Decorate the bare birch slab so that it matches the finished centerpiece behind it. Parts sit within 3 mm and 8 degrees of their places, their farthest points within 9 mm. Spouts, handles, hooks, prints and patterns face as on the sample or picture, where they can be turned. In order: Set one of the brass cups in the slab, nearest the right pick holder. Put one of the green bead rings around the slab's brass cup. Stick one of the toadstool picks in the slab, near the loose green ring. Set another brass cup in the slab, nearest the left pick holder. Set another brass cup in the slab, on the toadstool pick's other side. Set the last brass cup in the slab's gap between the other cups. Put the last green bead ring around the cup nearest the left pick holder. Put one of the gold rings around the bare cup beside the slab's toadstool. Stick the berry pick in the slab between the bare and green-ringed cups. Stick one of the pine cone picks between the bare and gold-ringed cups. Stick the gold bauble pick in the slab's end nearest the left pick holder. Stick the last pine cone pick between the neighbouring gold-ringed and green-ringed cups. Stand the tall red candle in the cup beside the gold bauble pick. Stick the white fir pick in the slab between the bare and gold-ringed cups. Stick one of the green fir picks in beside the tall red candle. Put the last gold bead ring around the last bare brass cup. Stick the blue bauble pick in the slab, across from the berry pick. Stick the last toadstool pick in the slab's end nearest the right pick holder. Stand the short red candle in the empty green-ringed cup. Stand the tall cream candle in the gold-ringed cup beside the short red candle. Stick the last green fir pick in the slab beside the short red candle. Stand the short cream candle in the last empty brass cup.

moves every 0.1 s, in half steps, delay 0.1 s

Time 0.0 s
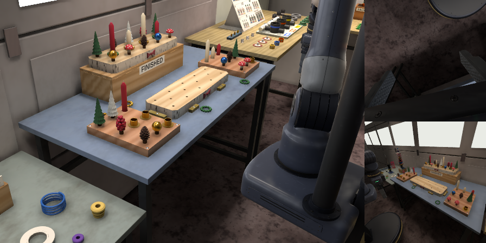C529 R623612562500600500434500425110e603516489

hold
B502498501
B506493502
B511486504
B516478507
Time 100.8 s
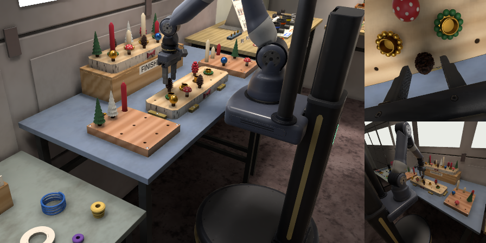C529 R493644599500600500449500414050e547524585

R458446458
R443458441500500500496
R437464435
R433468433500500500496
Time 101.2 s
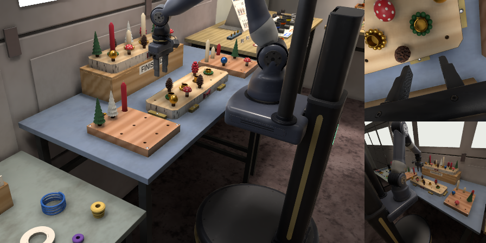C529 R483633589500600500449500414046e549522580

R431472433
R431476431498500502496
R431478431
R431482431500500500496
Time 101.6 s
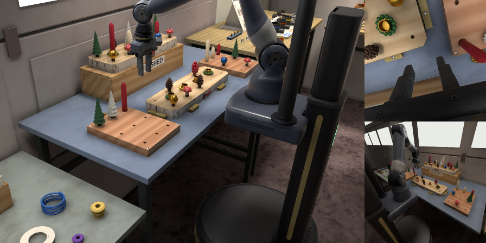C529 R468627574500600500449500414038e542526575

R431492431500500500500
R443508441
R458526458
R475544475
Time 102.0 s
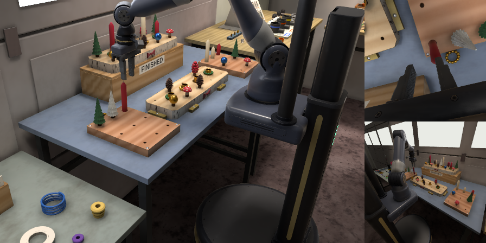C529 R454628559500600500449500414034e530535567

R490562490
R500564498
R502548502
R502528502
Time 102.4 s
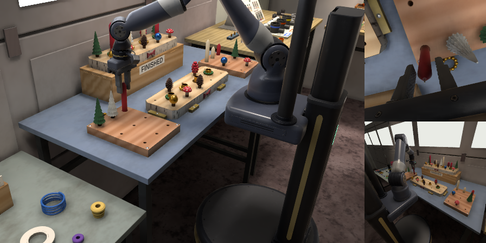C529 R452641557500600500449500414034e525540566

hold
hold
R504498500
hold
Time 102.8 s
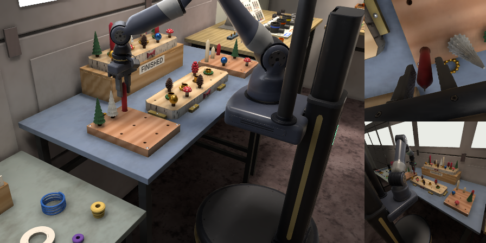C529 R452642557500600500449500414034e524541566

R502498500500500500465
hold
hold
hold
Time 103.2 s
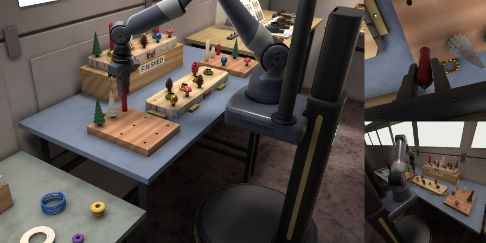C529 R452642557500600500449500414020e524541566

hold
hold
R502486502
R502466502
R510448504
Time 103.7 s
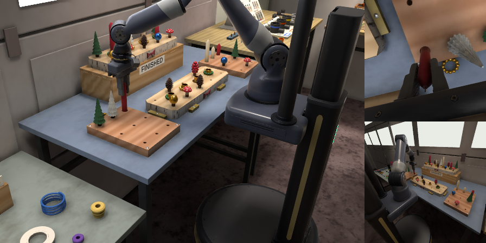C529 R452641557500600500449500414019e524540566

R520440509
R541444522
R566452537
R586462546
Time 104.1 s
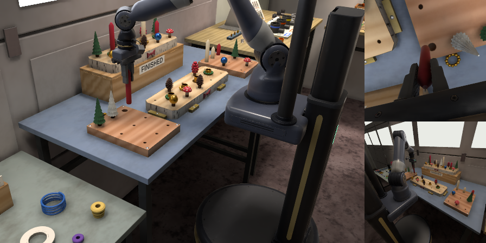C529 R460628562500600500449500414019e535531569

R594468551
R596476551
R596480553
R594488551
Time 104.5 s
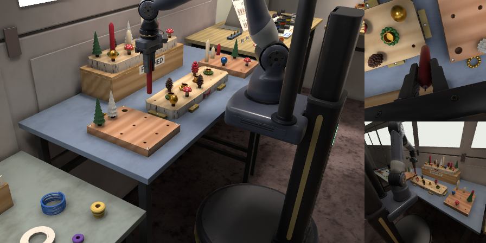C529 R480623573500600499449499414019e553520574

R590496548
R572508539
R547522526
R523524513
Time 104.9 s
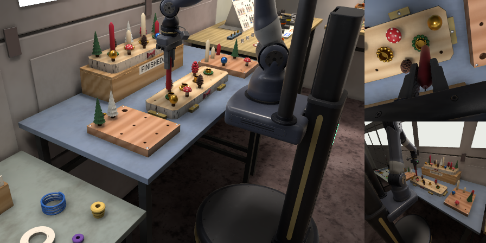C529 R495625582500600500449499414019e563516576

hold
hold
hold
R500508500
R500518500
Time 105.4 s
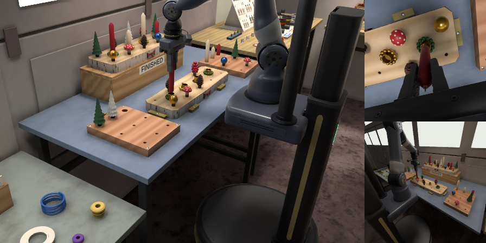C529 R496626582500600500449500414019e562516576

R502524500
R502524500
R502522500
R502524500
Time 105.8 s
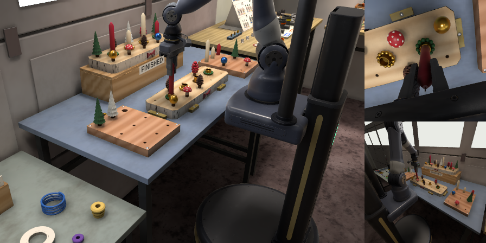C529 R496631582500600500449500414019e560517576

R502522500
R502520500
R502516500
R502516500
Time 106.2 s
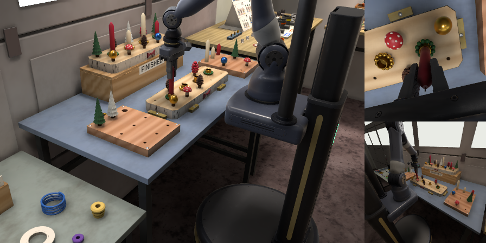C529 R496634582500600500449500414019e558518577

hold
hold
R502508500
R502502500
R502496500
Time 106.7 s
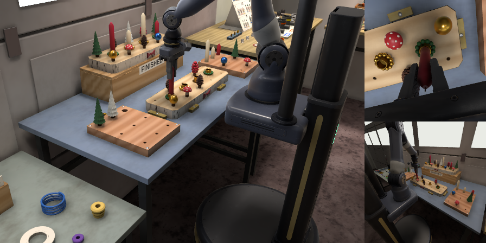C529 R496634582500600500449500414019e558518577

R502492500
R502490500
hold
hold
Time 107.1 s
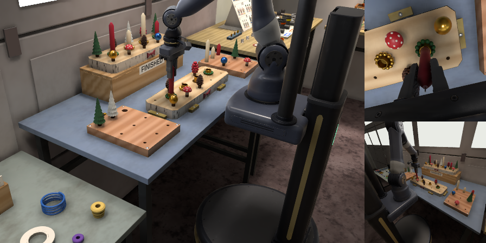C529 R496633582500600500449500414019e559518577

hold
R502504500
R502506500500500500515
R502504500
hold
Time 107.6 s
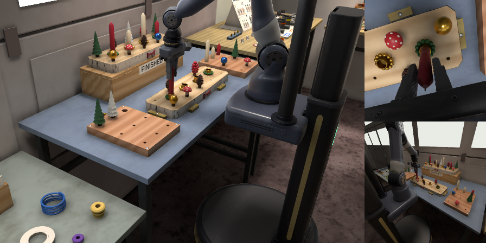C529 R496634582500600500449500414030e558518576

R502500502
R502496502
R502474502
R500446500
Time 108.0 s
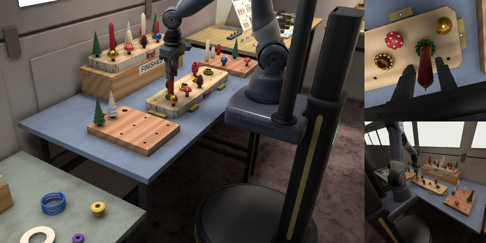C529 R496632582500600500449500414034e559517576

R496430496
R486428489
R465446474
R442472457500500500510
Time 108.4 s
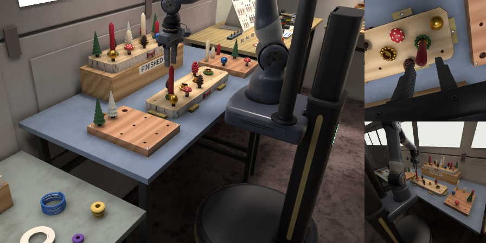C529 R494619580500600500449500414034e565516576

R424496446
R417512440
R415520438
R415524438
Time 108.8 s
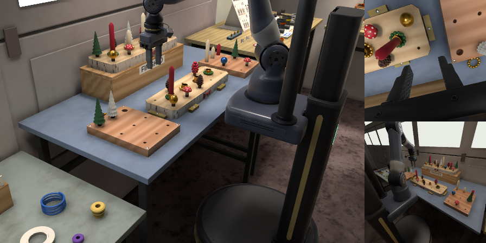C529 R477618568500600500449500414044e554519572

R415526438
R415526438
R417526438
R419528440
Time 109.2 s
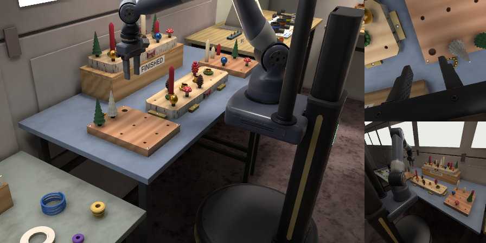C529 R456625552500600500449500414044e533533564

R428542449
R442558459
R467574476
R486582489
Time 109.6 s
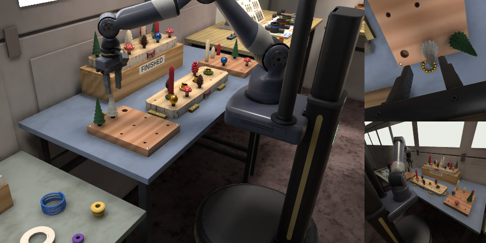C529 R444635543500600500449500414044e522544560

R498566498
R502542502
R504520502
hold
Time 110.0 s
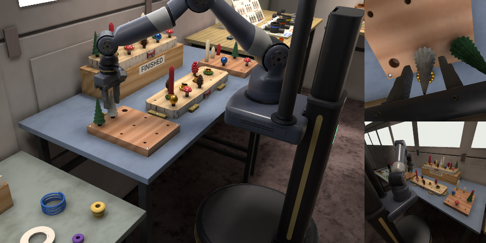C529 R443648542500600500449500414044e517551558

hold
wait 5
R502498502500500500496
hold
R504498502500500500496
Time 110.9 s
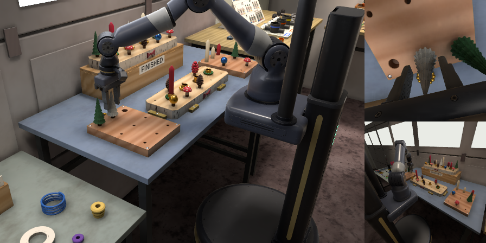C529 R443648543500600500449500414041e517551558

hold
R502498500500500500496
hold
R502498500498500500496
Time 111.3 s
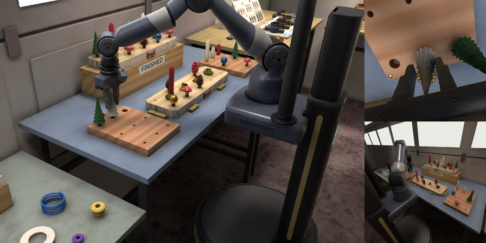C529 R443648543500600500449500414033e517551558

hold
R502498502500500500496
hold
R502486500500500500496
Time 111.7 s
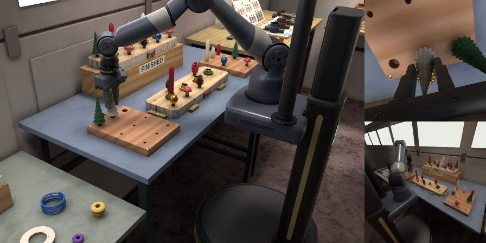C529 R443648543500600499449500414030e517551558

R504466500
R506454508
R509452522
R516458545
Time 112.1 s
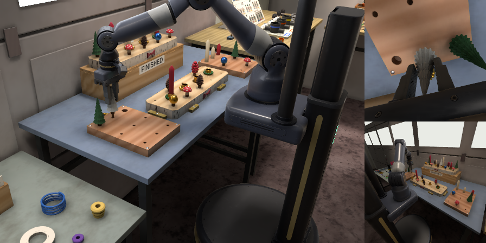C529 R443642543500600500449500414030e519548559

R525468571
R530478592
R535484598
R539486598
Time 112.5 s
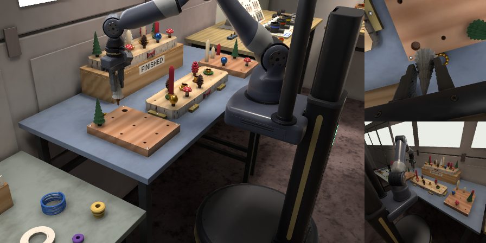C529 R448635560500600499449499414030e525539569

R543488598
R549492596
R554494593
R560494589
